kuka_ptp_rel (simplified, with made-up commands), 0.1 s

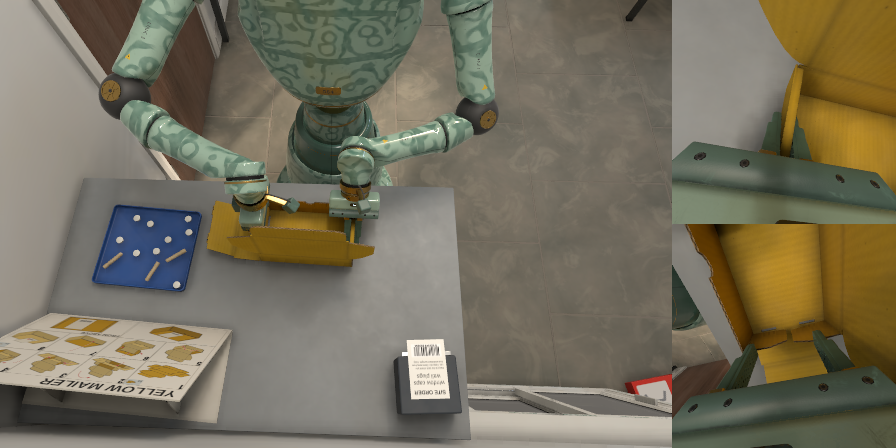R joints 68 32 -82 97 98 -104 7, 450 -133 73, 0 -1 -100, 100 1 0, 78. L joints 36 23 -68 104 28 -95 99, 470 76 24, 63 0 -78, 0 -100 0, 10. Torso joints 361. Base. Camera 833 68 1029, -37 -3 -93, -6 100 -1

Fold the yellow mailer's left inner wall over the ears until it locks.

R: PTP_REL {A1 0.17, A2 0.09, A3 0.00, A4 0.20, A5 0.23, A6 -0.16, A7 0.16}
R: GRIP(78.1)
L: PTP_REL {A1 0.23, A2 -0.06, A3 -0.16, A4 0.08, A5 0.24, A6 -0.49, A7 0.41}
L: GRIP(8.4)
